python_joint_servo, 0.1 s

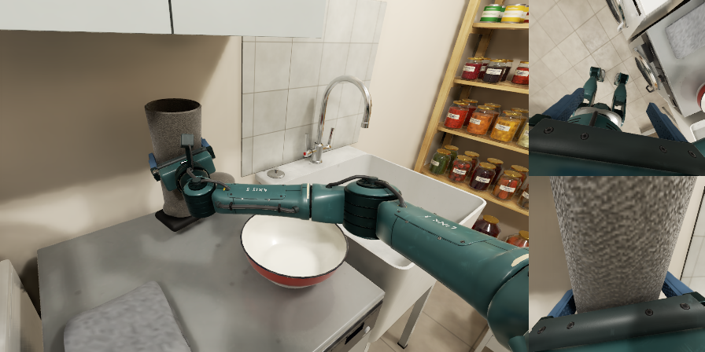R joints 54 67 -57 69 -23 -54 -95, 585 -705 1078, 58 -81 8, -80 -54 27, 110. L joints 128 8 -81 96 -50 98 -86, 286 -45 1212, 0 0 -100, 0 -100 0, 110. Torso joints 394. Camera 298 -107 1350, 10 -88 -47, -99 -14 4
right.servo_j([0.935, 1.165, -0.993, 1.197, -0.394, -0.944, -1.654])
right.gripper.move(0.110)
left.servo_j([2.236, 0.136, -1.408, 1.672, -0.881, 1.719, -1.495])
left.gripper.move(0.110)
torso.move(0.394)

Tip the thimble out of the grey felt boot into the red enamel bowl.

right.servo_j([0.934, 1.173, -0.993, 1.212, -0.393, -0.952, -1.662])
right.gripper.move(0.100)
left.servo_j([2.237, 0.138, -1.406, 1.676, -0.880, 1.718, -1.493])
